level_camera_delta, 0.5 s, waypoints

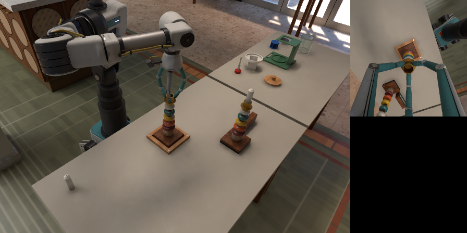R 8 620 782, -1 100 0, 12 0 99, 26, tips 0 -19 198, 16 9 199, -17 11 199. Base. Camera 864, 3 68 73, 100 -5 0

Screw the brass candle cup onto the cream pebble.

R502500501499570499485t501514496i478492492m518485492 B500500500
